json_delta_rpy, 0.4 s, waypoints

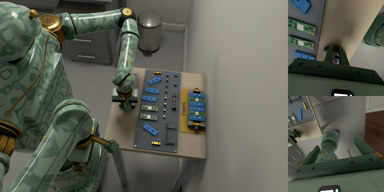R 348 -212 1155, 0 0 -100, 0 -100 0, 110. L 381 115 881, 0 0 -100, -100 -9 0, 17. Base. Camera 525 -419 1804, -6 55 -83, 99 13 1

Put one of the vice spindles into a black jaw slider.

{"right": {"position": {"x": 0.4, "y": 0.1, "z": -0.3}, "rotation": {"roll": 0.0, "pitch": 0.1, "yaw": 0.0}}, "left": {"position": {"x": 0.0, "y": 0.0, "z": -4.0}, "rotation": {"roll": 0.0, "pitch": -0.1, "yaw": -0.5}, "grip": 0.08}, "base": {"forward": 0.3, "left": 0.0, "turn_left": 0.0}}
